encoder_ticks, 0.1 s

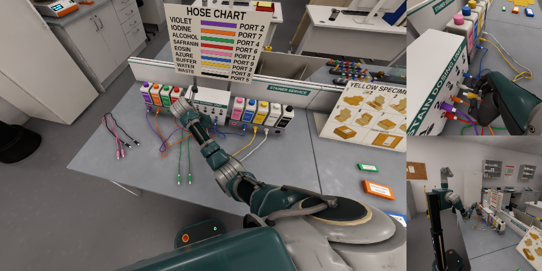R joints 30 -1 -20 79 -24 -106 144, 610 -140 907, 55 -1 -84, -47 -83 -30, 1, tips 17 35 106, 20 57 108, 7 45 62, -10 43 56, -22 42 51. Torso joints 805. Base. Head -15 56. Camera 123 -20 1514, 54 -14 -83, -26 -97 0
2390,2035,1818,2942,1776,836,3688,1,17,35,106,20,57,108,7,45,62,-10,43,56,-22,42,51,805,0,0,2048,1877,2686

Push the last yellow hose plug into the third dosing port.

2390,2038,1821,2940,1780,845,3684,0,20,51,97,21,42,98,7,45,62,-11,43,56,-21,41,52,805,0,0,2048,1877,2686
